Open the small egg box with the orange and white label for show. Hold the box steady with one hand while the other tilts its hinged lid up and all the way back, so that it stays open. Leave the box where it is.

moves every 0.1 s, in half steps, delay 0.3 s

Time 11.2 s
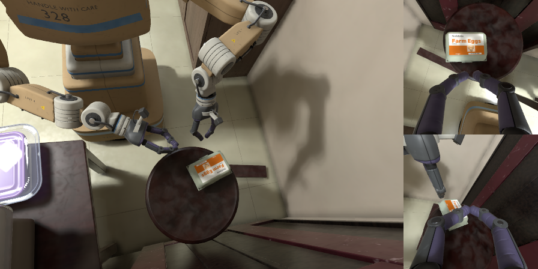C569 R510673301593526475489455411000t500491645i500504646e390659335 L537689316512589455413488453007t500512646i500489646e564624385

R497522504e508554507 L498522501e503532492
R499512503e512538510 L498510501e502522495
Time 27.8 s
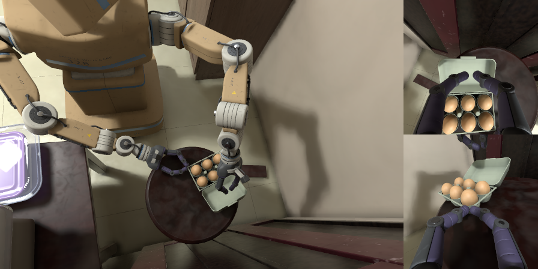C569 R523723295595523477471523407000t500489646i500506646e405686322 L561699273518582447413488452007t500512646i500489646e553640364

R496500502t500503498i500493496
Rt500504498i500491496
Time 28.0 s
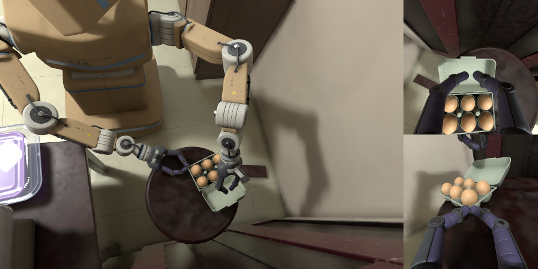C569 R523723295595523477471523407000t500491646i500507647e405686322 L560699273518582447413488452007t500512646i500489646e553640364

R494494501t500504498 L498492505t500512500i500488500
R488484504501500502500t500502499i500496499 L500486513501500502500t500523500i500476500e497488504
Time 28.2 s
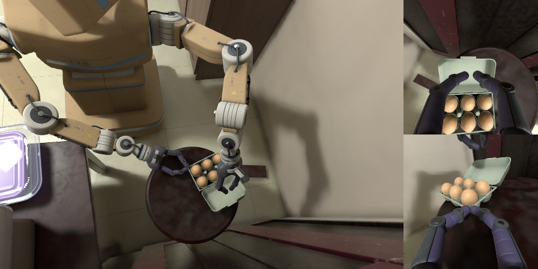C569 R523723295595522477472523407000t500492646i500507647e405686322 L560699273518582446413488452007t500512646i500489646e553640364

R479474506499500503500e483468480 L501476524504500503500t500531500i500466500e500484509
R469466509498500505500e475454473 L502468535505500502500t500535499i500462500
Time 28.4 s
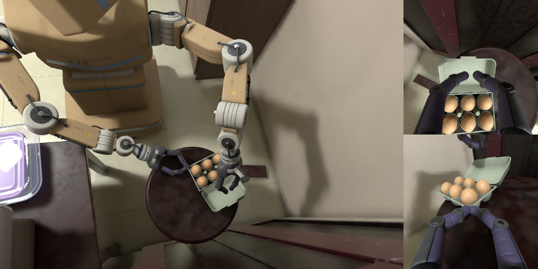C569 R523724296595522477472523407000t500492645i500505646e405686323 L560699273518582447413488452008t500513646i500488646e553640364

R463460510498500505500t500496502i500502501e465452471 L503464541507500501500t500538500i500461500
R459456512500498504500t500471507i500529507 L503460546507500501500t500529500i500471500
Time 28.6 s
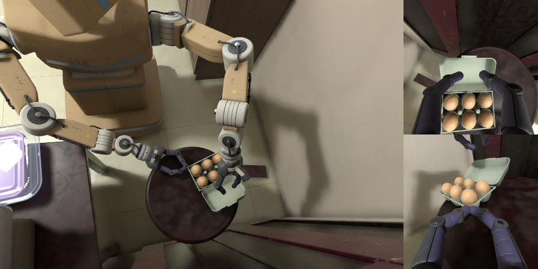C569 R522723295594523477471523407000t500492645i500505646e404685321 L561699274518583447413488452028t500524646i500479646e554639365

R459454512500498504500t500447504i500555504 L503458546505500502500t500513500i500483499
R458452510498500505500t500446499i500563498 L504458547505500502500t500506499
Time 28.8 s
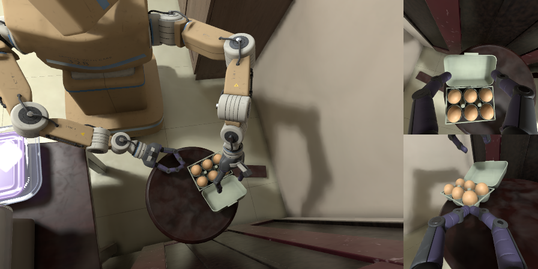C569 R518719297594525476470522407000t500491646i500505646e401680318 L561695278517584449413488451086t500552647i500450648e554637367

R461452511498500505500t500463494 L504460547508500503500t500503499
R461452511498498505500 L504460547508500503500t500502499e497474520
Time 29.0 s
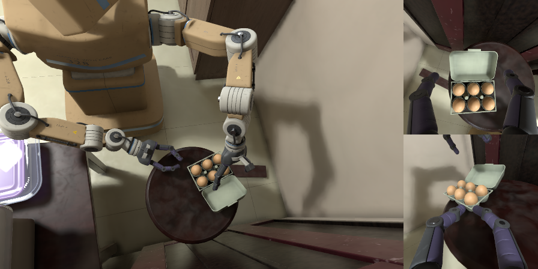C569 R514714298594526477471521407030t500473651i500520652e397675315 L562691283517585451413489451126t500572647i500429647e555635370

R463452510498498505500t500494497i500507497 L504462547508498503500e496474522
R468456507500498504500 L503466546507498501500e497480520
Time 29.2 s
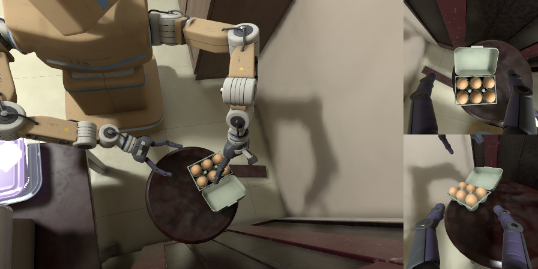C569 R510710299593528476470520407109t500436650i500561651e392670312 L562687288516586452413489451126t500574647i500426647e556633373

R474462507500498504500 L502472539507500501500e497488513
R479464506498500505500 L501476533505500502500e497490508
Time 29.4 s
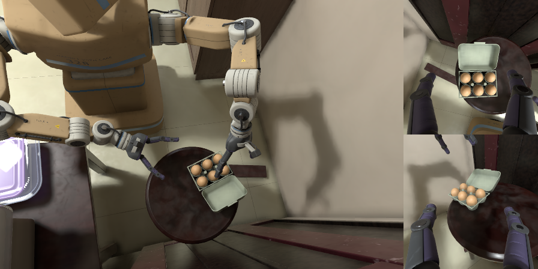C569 R507706300593529476470519407126t500427647i500572648e388665311 L563684291515587454414489451126t500575646i500426647e556630376

R483468506 L500482527505500502500e496490505
R488478504499500503500 L501486520
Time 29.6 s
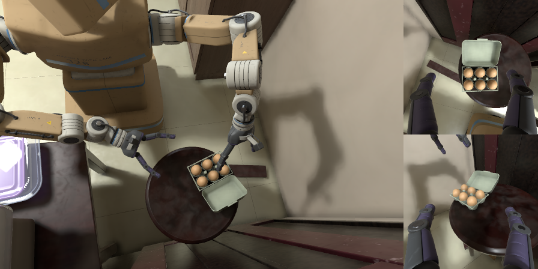C569 R502701300592531477470518406126t500426646i500574647e385660310 L563680297515589456414490450126t500575646i500426647e556628379

R494486501 L499490512503500501500
L499496507
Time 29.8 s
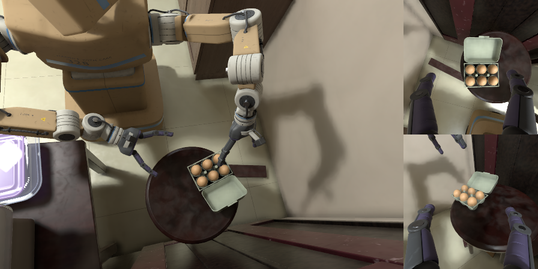C569 R501698301592532477470517406126t500425646i500574647e383656310 L564678300515589458414490450126t500575646i500426647e557627381

hold
hold
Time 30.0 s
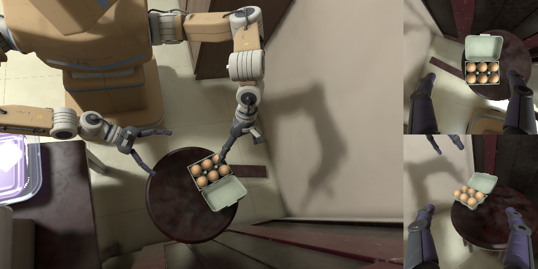C569 R500696301591533477470517406126t500425646i500574647e382654310 L564677302514590459414491450126t500575646i500426647e556626382

hold
hold
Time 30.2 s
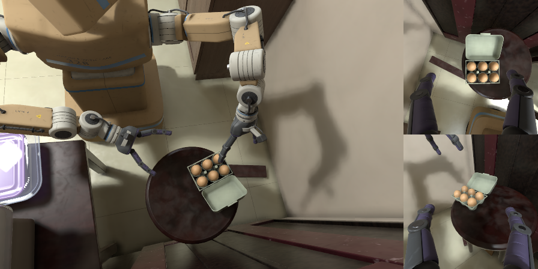C569 R499695301591534477470517406126t500425646i500574647e382654310 L564677302514590459414491450126t500575646i500426647e556626382

hold
hold
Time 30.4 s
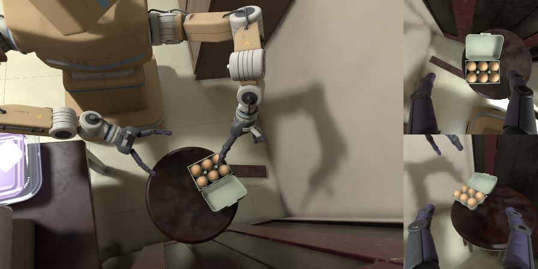C569 R499695301591534477470517406126t500425646i500574647e382654310 L564677302514590459414491450126t500575646i500426647e556626382

hold
hold
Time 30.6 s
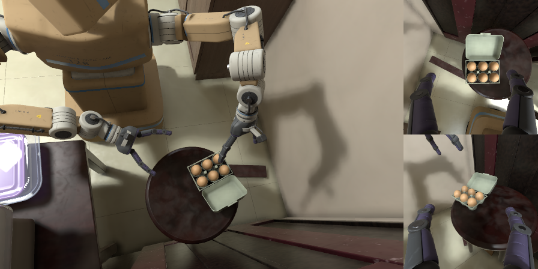C569 R499695301591534477470517406126t500425646i500574647e382654310 L564677302514590459414491450126t500575646i500426647e556626382

hold
hold
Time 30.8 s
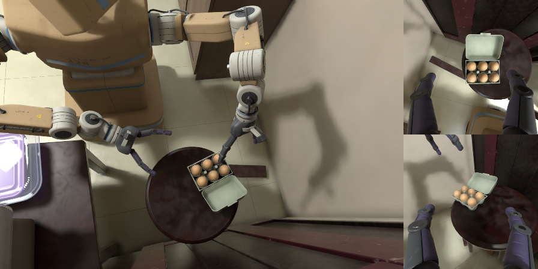C569 R500695301591534477470517406126t500425646i500574647e382654310 L564677302514590460414491450126t500575646i500426647e556626382

done
